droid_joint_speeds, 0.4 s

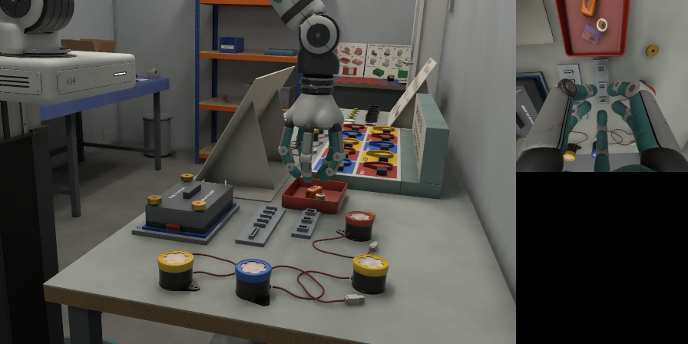R joints -3 43 96 0 41 60, 627 26 906, 0 0 -100, 54 -84 0, 36, tips 0 -26 146, 25 -8 147, 15 21 147, -15 21 147, -25 -8 147. Torso joints 734. Base. Camera 758 -904 1168, -24 93 -28, 97 26 4

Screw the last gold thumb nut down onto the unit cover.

[-0.16, 0.58, -0.99, 0.00, 0.41, -1.42, 0.77, 0.000, 0.000, 0.000, 0.000, 0.000, 0.000, 0.000, 0.000, 0.000, 0.000, 0.000, 0.000, 0.000, 0.000, 0.000, 0.000, 0.000, 0.000, 0.000]
